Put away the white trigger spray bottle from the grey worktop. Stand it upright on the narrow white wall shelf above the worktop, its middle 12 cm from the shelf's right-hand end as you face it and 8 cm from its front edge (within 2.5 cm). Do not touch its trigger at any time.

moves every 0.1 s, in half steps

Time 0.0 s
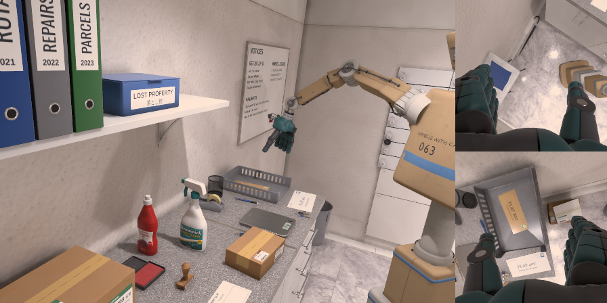C517 R576617683475597507564511576156t500404681i543593684m514593684r486593684l457593684e650508640 L664499335480597484489514598156t500597680i543407683m514407683r486407683l457407683e739480376

R505494496 L506500498
R500494489495506504500t500506500i500494500m500494500r500494500l500494500
R494496479484514510500t500511500i500489500m500489500r500489500l500489500
R489498464473524514500t500511500i500489500m500489500r500489500l500489500
R484500451463532520500t500503500i500501500m500501500r500501500l500501500
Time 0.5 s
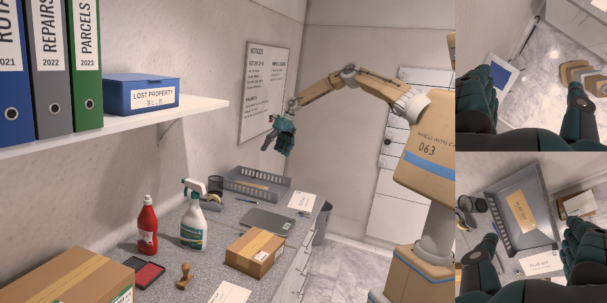C517 R573618677468595497572527563142t500414681i543582684m514582684r486582684l457582684e653510641 L664500334480597484489514598156t500597680i543407683m514407683r486407683l457407683e739480376

R478502440455538523500t500508502i500498501m500498501r500498501l500498501
R475502437451540524500t500500499i500498500m500498500r500498500l500498500
R473502433449540523500t500502498i500497499m500497499r500497499l500497499
R474502435446540522500t500501498i500498499m500498499r500498499l500498499
R475502432446540520500t500505501i500499500m500499500r500499500l500499500
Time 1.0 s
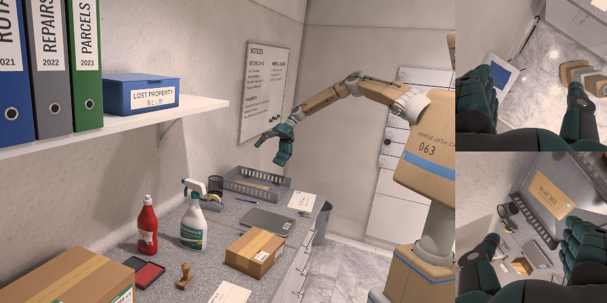C517 R565620660443578472578561512138t500417681i543581684m514581684r486581684l457581684e662520646 L664500334480597484489514598156t500597680i543407683m514407683r486407683l457407683e739480376

R475502432446538520500t500518504i500492502m500492502r500492502l500492502
R474502435443538519500t500504501i500498500m500498500r500498500l500498500
R474500435442536517500t500508501i500497500m500497500r500497500l500497500
R475500437442534515500t500492498i500503499m500503499r500503499l500503499
R475498437439532514500
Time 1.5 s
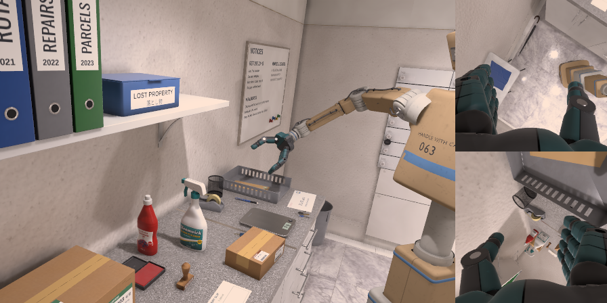C517 R557621643422549461562562452129t500423682i543578684m514578684r486578684l457578684e672538648 L664500334480597484489514598156t500597680i543407683m514407683r486407683l457407683e739480376

R475498437438532512500
R476498434438530510500
R477498436437528508500t500498499
R475498439436526506500
R475498439436526506500
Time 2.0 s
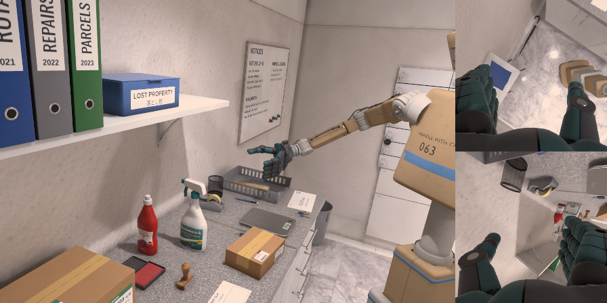C517 R549621626408519465539524411136t500418681i543580684m514580684r486580684l457580684e679562644 L664500334480597484489514598156t500597680i543407683m514407683r486407683l457407683e739480376

R475498439436524505500
R475500439435520503500
R477500438435518503500
R477500438435518503500
R477498436432516501500
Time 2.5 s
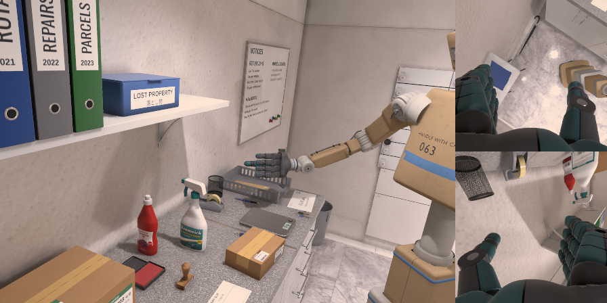C517 R541621609402497479521466408136t500418681i543580684m514580684r486580684l457580684e681585631 L664500334480597484489514598156t500597680i543407683m514407683r486407683l457407683e739480376

R474500435432512501500
R476502434434510501500
R476502434434510499500
R476502434432508500500
R475502432432508500500
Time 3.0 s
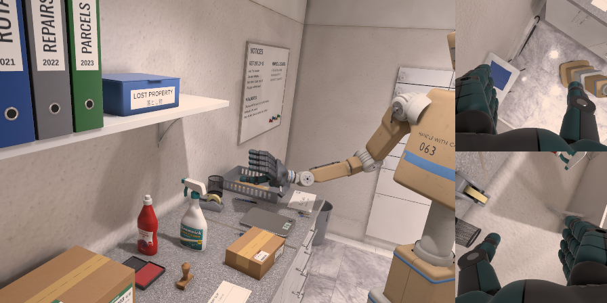C517 R533622591401488494514417447136t500418681i543580684m514580684r486580684l457580684e678604612 L664500334480597484489514598156t500597680i543407683m514407683r486407683l457407683e739480376

R477504432431506498500
R476504430431504498500
R476506430433504497500
R476506428433504497500
R476508428432504495500
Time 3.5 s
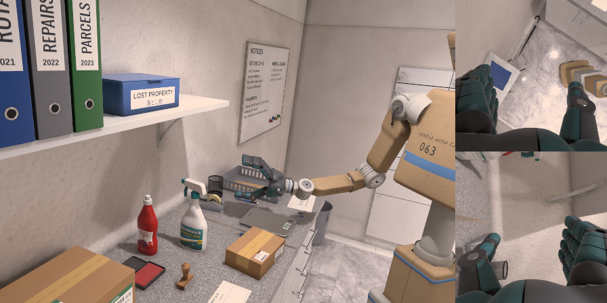C517 R526624571401490507510401508136t500418681i543580684m514580684r486580684l457580684e672616589 L664500334480597484489514598156t500597680i543407683m514407683r486407683l457407683e739481376

R476510428431504493500
R475512426431502493500
R476512424431502493500
R475514422433502491500
R475518420432502489500
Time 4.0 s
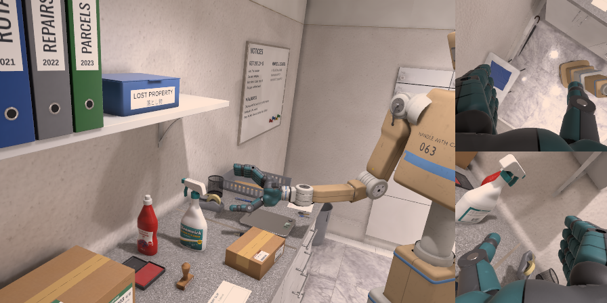C517 R519629550401504512505426567136t500418681i543580684m514580684r486580684l457580684e665619569 L664500334480597484489514598156t500597680i543407683m514407683r486407683l457407683e739481376

R474520418433502486500
R473520416434502484500
R473522414434502482500
R473524416437502480500
R476522424443502478500
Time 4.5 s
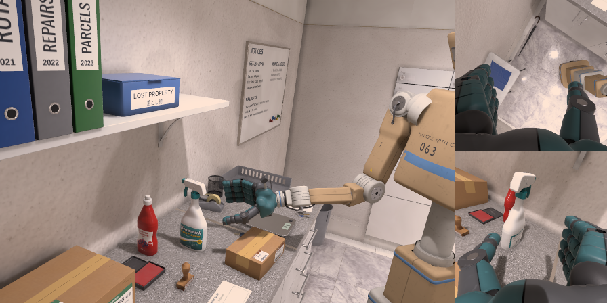C517 R511636526404526507501478598136t500418681i543580684m514580684r486580684l457580684e654617553 L664500334480597484489514598156t500597680i543407683m514407683r486407683l457407683e739481376

R480518439454502481500
R484512457467502485500
R491506476479500491500
hold
R503498503
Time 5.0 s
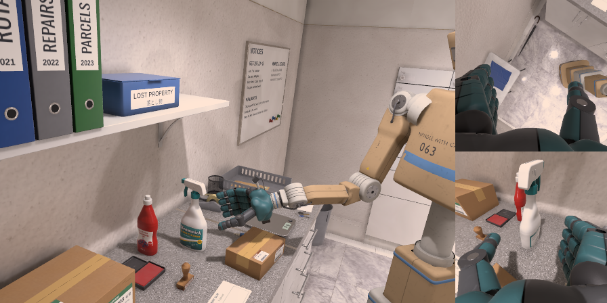C517 R508639517407536501501500600136t500418681i543580684m514580684r486580684l457580684e647615549 L664500334480597484489514598156t500597680i543407683m514407683r486407683l457407683e739481376

hold
R501496504500500500500
R501496502
R499498503t500503500i500497500m500497500r500497500l500497500
R488504502t500508500i500492500m500492500r500492500l500492500
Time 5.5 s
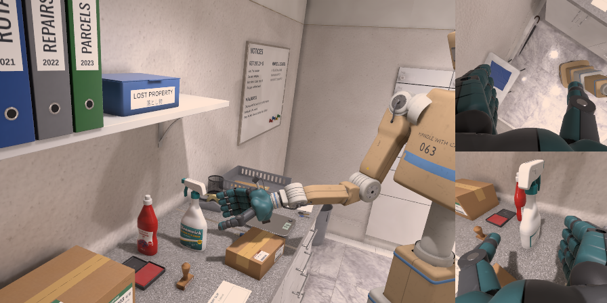C517 R508639517407536501501500600133t500419681i543578684m514578684r486578684l457578684e647614549 L664500334480597484489514598156t500597680i543407683m514407683r486407683l457407683e739481376

R476508505t500511500i500489500m500489500r500489500l500489500
R467512504t500511500i500489500m500489500r500489500l500489500
R461518504t500511500i500489500m500489500r500489500l500489500
R454520502t500511500i500489500m500489500r500489500l500489500
R451522501t500511500i500489500m500489500r500489500l500489500
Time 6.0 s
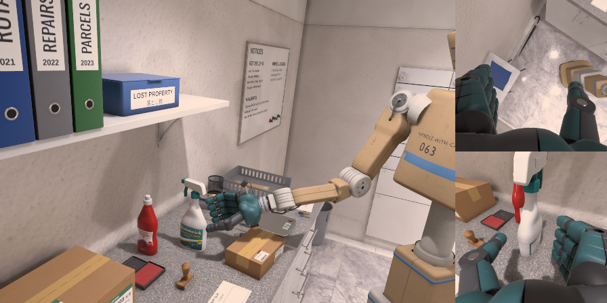C517 R496645517406535501501500600102t500434681i543561684m514561684r486561684l457561684e636610549 L664500334480597484489514598156t500597680i543407683m514407683r486407683l457407683e739481376

R451522501t500511500i500489500m500489500r500489500l500489500
R454520502t500511500i500489500m500489500r500489500l500489500
R461516504t500511500i500488500m500488500r500488500l500488500
R469512503t500511500i500488500m500488500r500488500l500488500
R478508504t500511500i500488500m500488500r500488500l500488500
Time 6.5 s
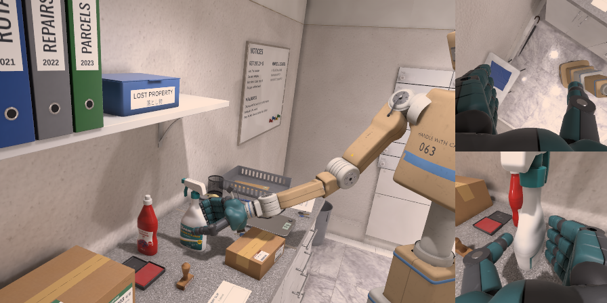C517 R485650517406535501501500600071t500448681i543544684m514544684r486544684l457544684e622600545 L664500334480597484489514598156t500597680i543407683m514407683r486407683l457407683e740481376

R486502503t500512500i500488500m500488500r500488500l500488500
R495498504t500512500i500487500m500487500r500487500l500487500
Rt500508499i500494499m500501499r500494499l500494499
Rt500499499i500493499r500493499l500493499
Rt500508498i500495498m500495498r500495498l500495498
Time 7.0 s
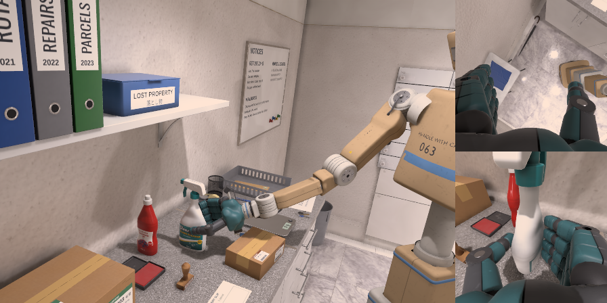C517 R483651517406535501501500600058t500453681i543537684m514537684r486537684l457537684e618596544 L664500334480597484489514598156t500597680i543407683m514407683r486407683l457407683e739481376

Rt500520496i500490498m500490498r500490498l500490498
Rt500532492i500486497m500486497r500486497l500486497
Rt500533491i500485497m500485497r500485497l500485497
R505496502r500485496
Ri500485496m500485496l500485496
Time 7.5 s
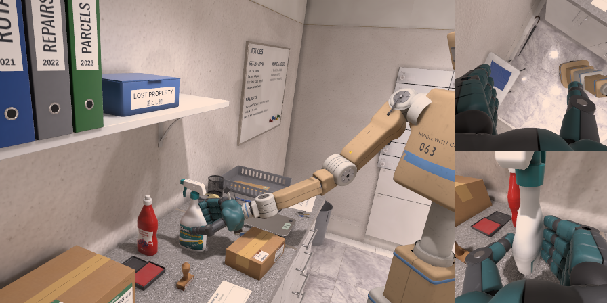C517 R483651517407536501501500600054t500456679i543536684m514536684r486536684l457536684e618596544 L664500333480597484489514598156t500597680i543407683m514407683r486407683l457407683e740481376

Rt500530492
Rr500484496
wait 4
R506482504
R506468504
R507444502
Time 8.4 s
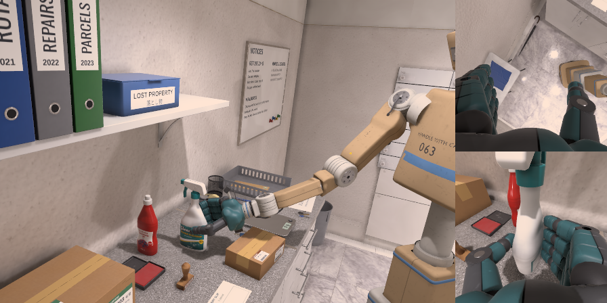C517 R484650517407537501501500600054t500456679i543536684m514536684r486536684l457536684e619598545 L663500334480597484489514598156t500597680i543407683m514407683r486407683l457407683e740481376

R512420498
R528404494
R539394490499502503500
R547386489499504503500
R554386491501506502500
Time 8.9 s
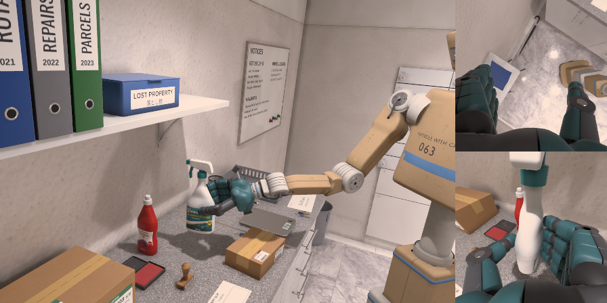C517 R491627515407537502503500600051t500457679i543534684m514535684r486534684l457534684e629606547 L664499333480597484489514598156t500597680i543407683m514407683r486407683l457407683e740482375

R554386495501510504500
R551382500500512504500
R548382508500514504500
R543378512501514504500
R536376517501516502500
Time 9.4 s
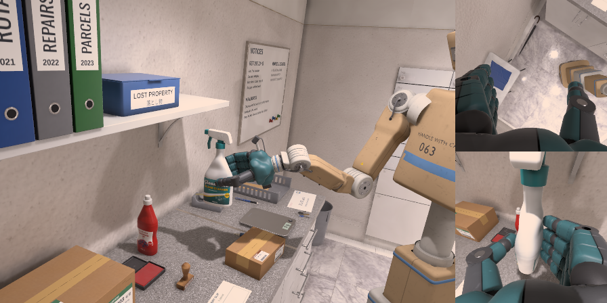C517 R505599515408537512512499599051t500457679i543534684m514535684r486534684l457534684e635608541 L664500334480597484489514598156t500597680i543407683m514407683r486407683l457407683e740481376

R530374519499518503500
R527374520500520504500
R523372521501518504500
R520372520501518502500
R516370522501520502500t500527494r500485496
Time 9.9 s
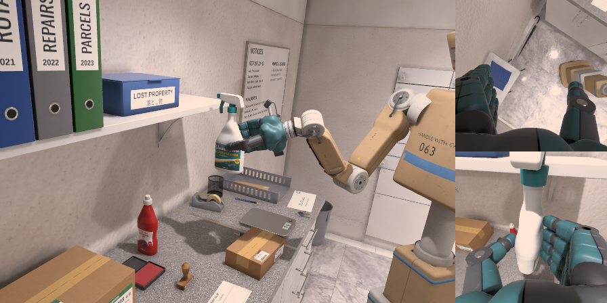C517 R512568519411537525527500596051t500457679i543534684m514535684r486534684l457534684e624599534 L664500333480597484489514598156t500597680i543407683m514407683r486407683l457407683e740481376

R513370523501518504500
R511370524500518504500
R508370523499516503500
R506370521501514502500
R502372518501512502500
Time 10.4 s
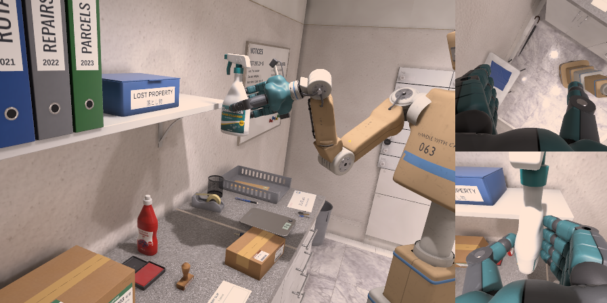C517 R514535524415537538541500591051t500457679i543534683m514534684r486534683l457534683e606578531 L664500334480597484489514598156t500597680i543407683m514407683r486407683l457407683e740481376

R500376517501510502500
R495386517501506502500
R493400515501504502500
R490424514
R490446512
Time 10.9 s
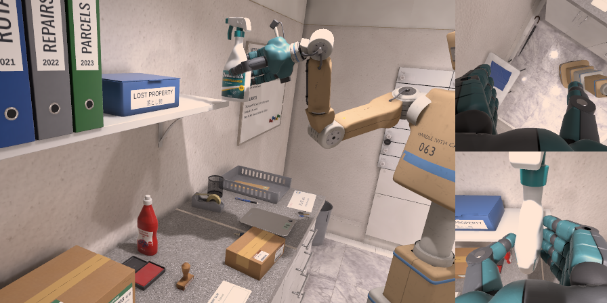C517 R512508527418537543546499589051t500457679i543534683m514534684r486534683l457534683e594555532 L664499334480597484489514598156t500597680i543407683m514407683r486407683l457407683e740481376

R495472510
R500486506
hold
hold
hold
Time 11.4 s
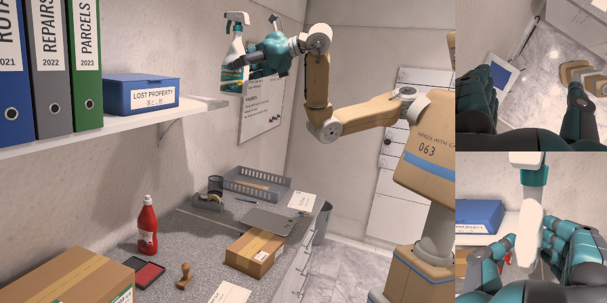C517 R511505528417536543546499589051t500457679i543534683m514534684r486534683l457534683e592552533 L664500333480597484489514598156t500597680i543407683m514407683r486407683l457407683e740481376

hold
R506494504
R507492506499500503500
hold
R505492507
hold
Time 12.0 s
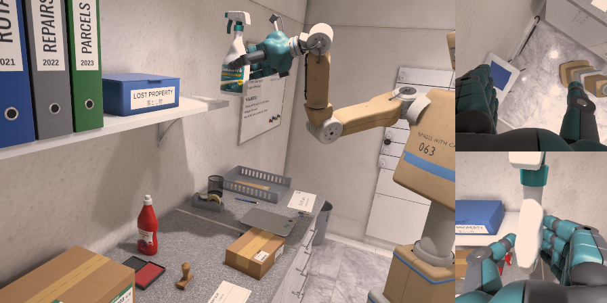C517 R511505529417536543546500589051t500457679i543534683m514534684r486534683l457534683e593552533 L664499334480597484489514598156t500597680i543407683m514407683r486407683l457407683e740481376

hold
R485494512
R464494524
R444496533
R432496540
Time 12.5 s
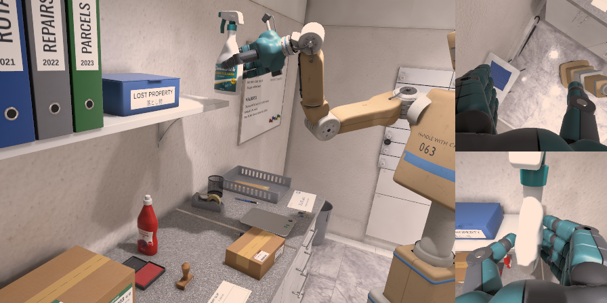C517 R504505532417536543546500589051t500457679i543534683m514534684r486534683l457534683e591550537 L664500333480597484489514598156t500597680i543407683m514407683r486407683l457407683e740481376

R426496542503500501500
R426498542
R427502540
R432508536501498502500
R449518529i500485496r500484496
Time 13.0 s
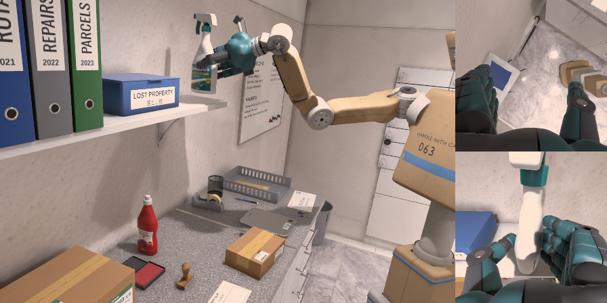C517 R482507543418536544547499588051t500457679i543534683m514534683r486534683l457534683e588542545 L663500334480597484489514598156t500597680i543407683m514407683r486407683l457407683e740482375

R470526522
R488524513
R498516507
R503510503
R505508502
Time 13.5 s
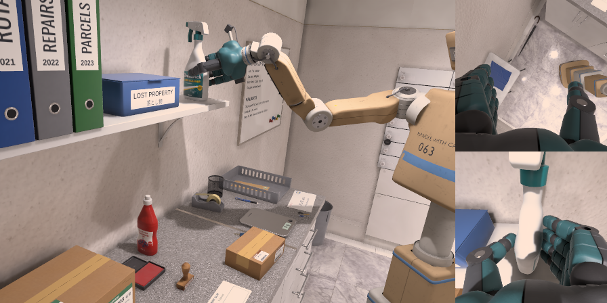C517 R477514545417536544546499589051t500457679i543534683m514534683r486534683l457534683e588545547 L663499334480597484489514598156t500597680i543407683m514407683r486407683l457407683e740482375

R505502502
hold
hold
R502500506
R502504506
hold
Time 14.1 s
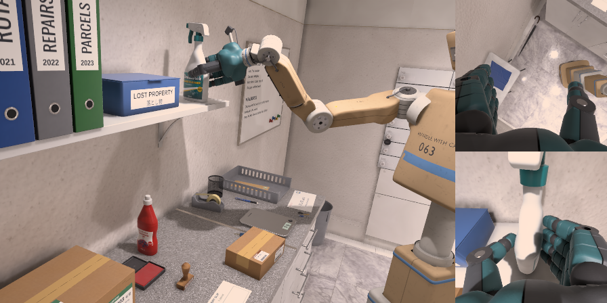C517 R477515545417535544546499589051t500457679i543534683m514534683r486534683l457534683e588546547 L664499333480597484489514598156t500597680i543407683m514407683r486407683l457407683e740482375

hold
R502504506
hold
R502506506t500520496i500489497m500490498r500488497l500490498
R502508506t500507499i500496499m500497499r500496499l500497499
Rt500499500i500501500m500501500r500501500l500501500
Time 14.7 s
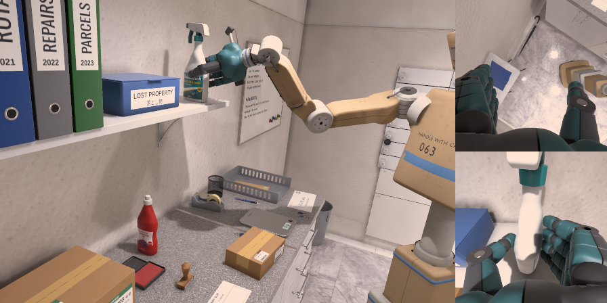C517 R477515545417534544546499589053t500456679i543534683m514535683r486534683l457534683e588546547 L664500333480597484489514598156t500597680i543407683m514407683r486407683l457407683e740481376

R502510506t500499500i500502500m500502500r500502500l500502500
R502508506t500499500i500502500m500502500r500502500l500502500
Rt500499500i500503500m500503500r500503500l500503500
Rt500495500i500507500m500508500r500507500l500507500
R509498501t500487501i500514500m500516500r500514500l500514500
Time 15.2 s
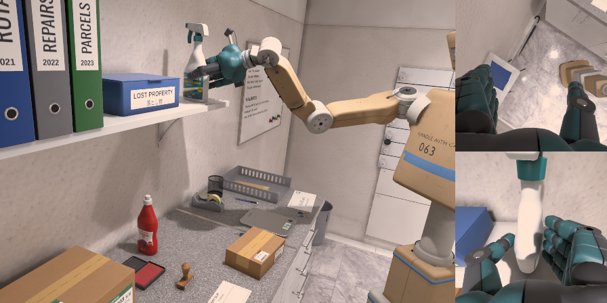C517 R477517545417535544546499589062t500452680i543540684m514540684r486540684l457540684e588547547 L664500334480597484489514598156t500597680i543407683m514407683r486407683l457407683e740481376

R518496496t500482501i500517500m500518500r500517500l500517500
R529494492t500481500i500519500m500519500r500519500l500519500
R539492485t500481500i500518500m500518500r500518500l500518500
R556490477t500480500i500518500m500518500r500518500l500518500
R570490470t500480500i500518500m500518500r500518500l500518500
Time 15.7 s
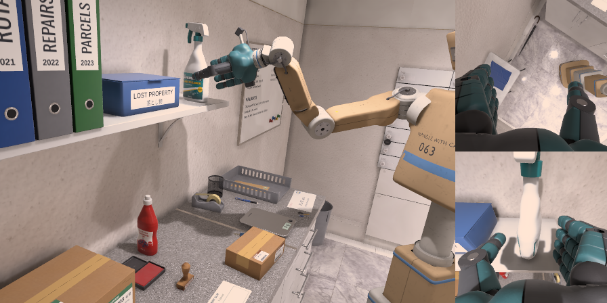C517 R488516540417535543546499589115t500427681i543568684m514568684r486568684l457568684e590551545 L664500333480597484489514598156t500597680i543407683m514407683r486407683l457407683e740481376

R579490465t500483500i500515500m500515500r500515500l500515500
R580488462t500479499i500513500m500513500r500513500l500513500
R577490465t500486500i500511501m500511501r500511501l500511501
R570490470t500491500
R554492478t500496500i500507500m500507500r500507500l500507500
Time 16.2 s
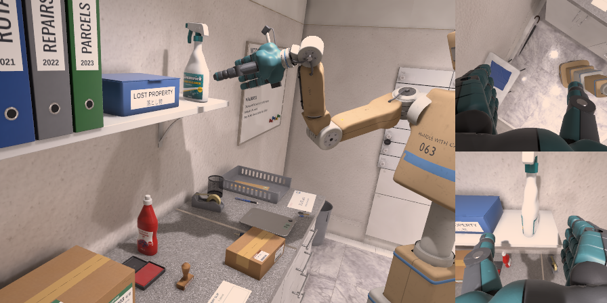C517 R507513529417535543546499589156t500405681i543587685m514587685r486587685l457587685e594559536 L664500333480597484489514598156t500597680i543407683m514407683r486407683l457407683e740481376

R537494484t500498500i500507499m500507499r500507499l500507499
R519496495
hold
L505498507
hold
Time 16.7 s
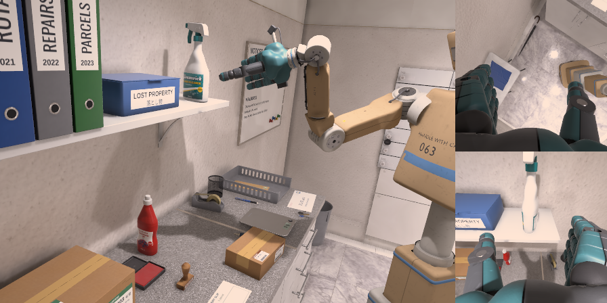C517 R511513528417535544546499589156t500404680i543593684m514593684r486593684l457593684e595560532 L664499334480597484489514598156t500597680i543407683m514407683r486407683l457407683e740481376

hold
hold
hold
hold
hold
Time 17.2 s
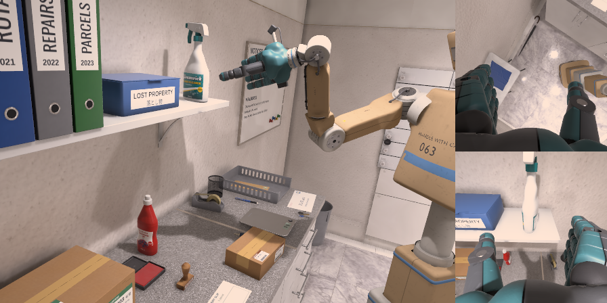C517 R511513528417535544546499589156t500404680i543593684m514593684r486593684l457593684e595559532 L664500334480597484489514598156t500597680i543407683m514407683r486407683l457407683e740481376

hold
hold
hold
hold
hold
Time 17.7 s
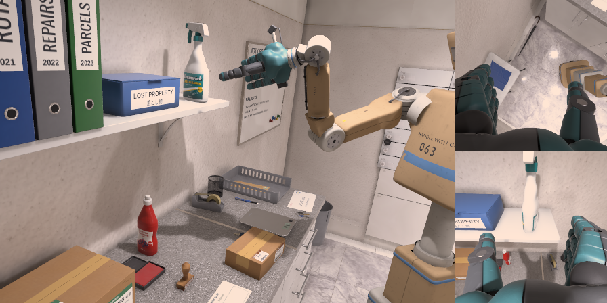C517 R511513528417535544546499589156t500404680i543593684m514593684r486593684l457593684e595559532 L664499334480597484489514598156t500597680i543407683m514407683r486407683l457407683e740481376

done
